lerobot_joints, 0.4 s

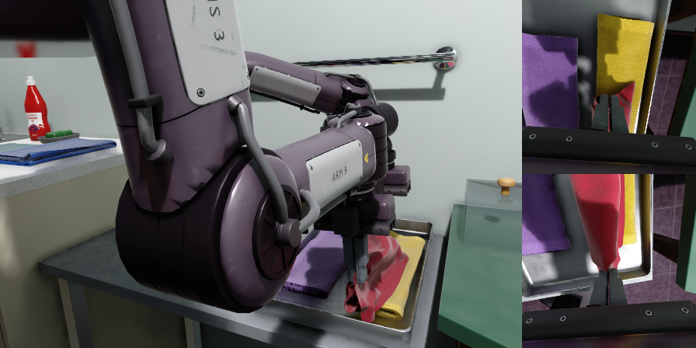R joints 5 1 -26 89 -27 -94 26, 428 -58 807, 3 -8 -100, 43 -90 9, 3. L joints 53 -2 -41 28 -57 -52 -71, 605 45 804, 7 -6 -100, 45 -89 8, 2. Torso joints 815. Base. Camera 21 -429 1104, 53 81 -25, 83 -55 -4
{"right_j1.pos": 5.0, "right_j2.pos": 1.2, "right_j3.pos": -25.7, "right_j4.pos": 89.4, "right_j5.pos": -26.6, "right_j6.pos": -94.2, "right_j7.pos": 26.2, "right_grip.pos": 2, "left_j1.pos": 52.5, "left_j2.pos": -1.8, "left_j3.pos": -41.5, "left_j4.pos": 28.0, "left_j5.pos": -56.6, "left_j6.pos": -51.8, "left_j7.pos": -70.5, "left_grip.pos": 2, "t1.pos": 814.7, "forward.pos": 0.0, "left.pos": 0.0, "turn_left.pos": 0.0}

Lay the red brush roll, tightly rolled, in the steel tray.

{"right_j1.pos": 4.6, "right_j2.pos": 0.7, "right_j3.pos": -27.7, "right_j4.pos": 89.0, "right_j5.pos": -25.8, "right_j6.pos": -93.5, "right_j7.pos": 27.5, "right_grip.pos": 0, "left_j1.pos": 50.7, "left_j2.pos": 0.6, "left_j3.pos": -41.7, "left_j4.pos": 31.4, "left_j5.pos": -58.9, "left_j6.pos": -52.0, "left_j7.pos": -68.8, "left_grip.pos": 0, "t1.pos": 814.8, "forward.pos": 0.0, "left.pos": 0.0, "turn_left.pos": 0.0}
